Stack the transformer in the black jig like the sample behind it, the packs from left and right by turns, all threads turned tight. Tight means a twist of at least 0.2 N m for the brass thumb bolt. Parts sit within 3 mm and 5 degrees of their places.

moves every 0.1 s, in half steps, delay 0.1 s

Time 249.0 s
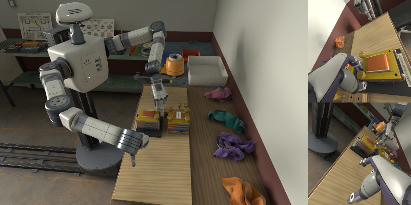C538 R480664374500600500511500599096t515490623i524603625m506605625r490540566l479539560e410614386 L504666454500600499468501595036t515479624i524428626m507428626r490459565l478461559e507591555

L515456507500508500500l501500501
L546462519500520500500
L579476529499532502500
L594490534499540502500e515568544
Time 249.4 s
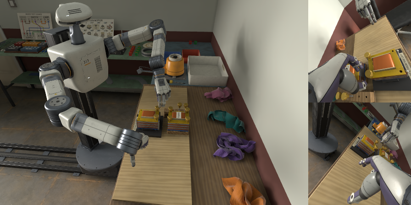C538 R479664374500600500511500599096t515490623i524603625m506605625r490540566l479539560e410614386 L509658456501600499477501597036t515479624i524428626m507428626r490459566l479461559e507590559

L600500537499544502500e517596534
L601512539501544503500e513592515
L597522538501544503500e507566490
L572534526500534500500
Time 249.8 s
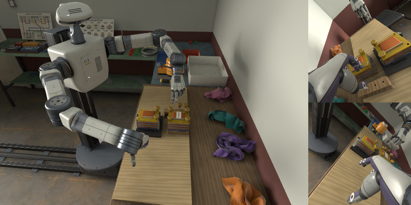C538 R480664374500600500511500599096t515490623i524603625m506605625r490540566l479539560e410614386 L532660465497600500510501599036t515479624i524428626m507428626r490459566l479461559e510608565

L542542515500520500500
L519528506501508498500
hold
hold
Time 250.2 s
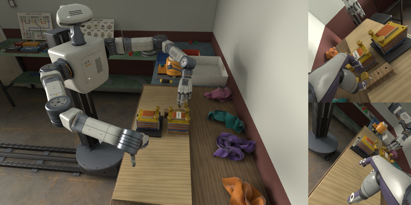C538 R480664374500600500511500599096t515490623i524603625m506605625r490540566l479539560e410615386 L538666467498600500519501598036t515479624i524428626m507428626r490459566l479461559e510613563

hold
L497512497
L495522496501500498500
L495526496
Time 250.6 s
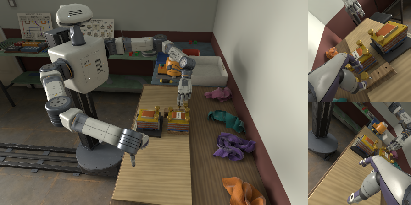C538 R480664374500600500511500599096t515490623i524603625m506605625r490540566l479539560e410615386 L538667467498600500519500598036t515479624i524428626m507428626r490459566l479461559e510613563

L498522499499500497500
L500514500
hold
hold
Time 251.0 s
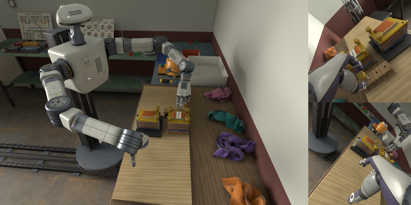C538 R480664374500600500511500599096t515490623i524603625m506605625r490540566l479539560e410615386 L537671467499600500519500598036t515479624i524428626m507428626r490459566l479461559e510615563

Lt500495500i500505500m500506500
hold
Lt500495500i500506500m500506500
Lt500495500i500506500m500506500
Lt500496500i500506500m500506500
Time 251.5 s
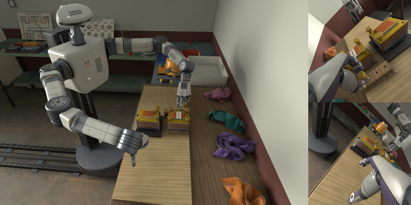C538 R480664374500600500511500599096t515490623i524603625m506605625r490540566l479539560e410615386 L537671467499600500519500598025t515474624i524433626m507434626r490459566l479461559e510615563

Lt500495500i500506500m500506500
Lt500500499i500506500m500501499
L500502500t500494498i499502499m499503498
Lt501486496i499505498m499506497r500500498l500500498
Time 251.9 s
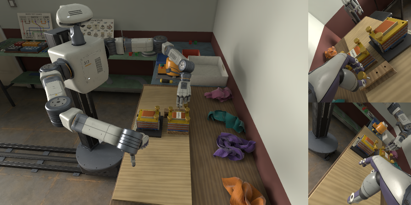C538 R480664374500600500511500599096t515490623i524603625m506605625r490540566l479539560e410615386 L537671467499600500519500598021t515474625i524439626m507437626r490459566l479461559e510616563

Lt502479494i498506497m499509496r500500497
Lt501484496i499506498m500507497l501500497
Lt501486496i499507498r500500497
Lr500500497l501499498
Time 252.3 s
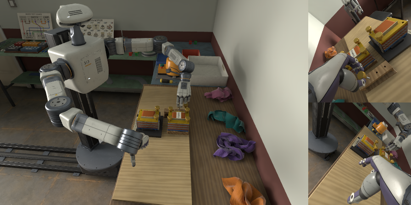C538 R480664374500600500511500599096t515490623i524603625m506605625r490540566l479539560e410615386 L537671467499600500519500598019t515471624i524438625m506438625r490459563l479461557e510616563

Lm500508497l500500498
Lr500500497l500500498
hold
Lr500500497l500499498
L500498500
L500482500
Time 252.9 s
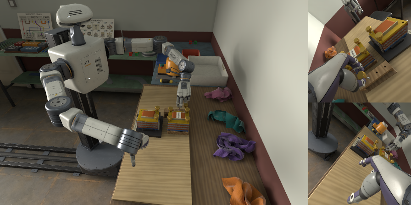C538 R480664374500600500511500599096t515490623i524603625m506605625r490540566l479539560e410615386 L537671467499600500519500598019t515471624i524438625m507438625r490460558l479460553e510616563

L500462500r500499498l500499498
L500438500
L496424498e499460497
L474416486t501485496r499499499e496454498
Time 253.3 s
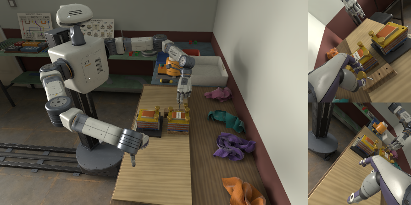C538 R480664374500600500511500599096t515490623i524603625m506605625r490540566l479539560e410615386 L537662467499600500519500598019t515471624i524438625m507438625r491459557l478459551e510613563

L444416472t501483495i498508497m499509497e496452494
L424416463t501481494i498509496m499510496r499498499e494450489
L419420461t501480494i498510497e492450483
L408438456e492458479
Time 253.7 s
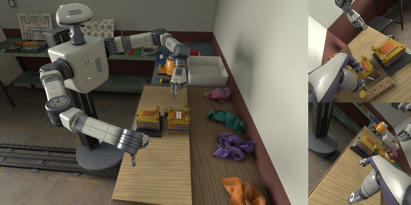C538 R480664374500600500511500599096t515490623i524603625m506605625r490540566l479539560e410615386 L526645461500600500519500598018t515471624i523438625m506438625r490457556l478458551e509603562

L399462452e493464473
L393486449e492468464
L389500445e491472456
L389512445e490476449
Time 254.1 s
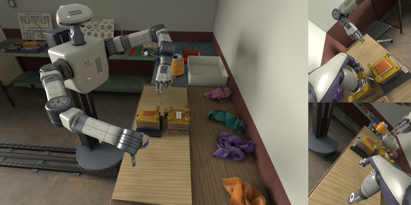C538 R480664374500600500511500599096t515490623i524603625m506605625r490540566l479539560e410615386 L505638451500600500519500598018t515471624i523438626m506438625r490457556l478458551e508595556

L391520446e488476444
L397524451500500500500
L413526458
L442536473
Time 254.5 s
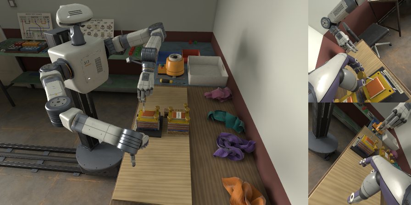C538 R480664374500600500511500599096t515490623i524603625m506605625r490540566l479539560e410615386 L481643439500600500519500598018t515471624i523438626m506438625r490457556l478458551e505589542

L475542488
L496530498
hold
hold
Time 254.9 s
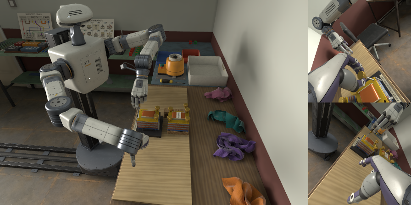C538 R480664374500600500511500599096t515490623i524603625m506605625r490540566l479539560e410615386 L478649437500600500519500598018t515471624i523438626m506438625r490457556l478458551e505591540

hold
L500500500
L500506500497500497500
L500510500
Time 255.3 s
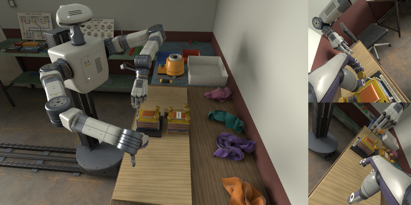C538 R480664374500600500511500599096t515490623i524603625m506605625r490540566l479539560e410615386 L478649437500600500519500598018t515471624i523438626m506438625r490457556l478458551e505591540

L499510502497500497500
L500510500496500498500
L500512500
L500514500t500480494i499510496
